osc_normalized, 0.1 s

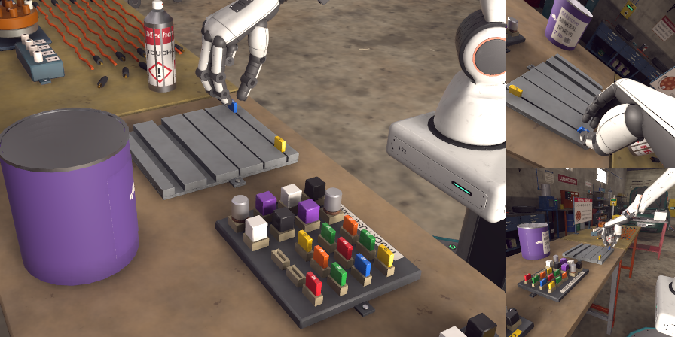R 482 -226 40, 6 -1 -100, 100 -4 6, 16, tips 21 47 177, 33 85 178, 9 85 178, -14 57 93, -31 56 84. Base. Camera 1001 733 532, -43 -74 -52, -87 50 2

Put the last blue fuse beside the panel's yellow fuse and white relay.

[0.002, 0.000, -0.022, 0.000, 0.000, 0.000, 0.79, 0.001, 0.009, 0.005, 0.000, -0.013, 0.000, 0.000, -0.008, 0.004, 0.000, 0.000, 0.000, 0.000, 0.000, 0.000, 0.000, 0.000, 0.000]
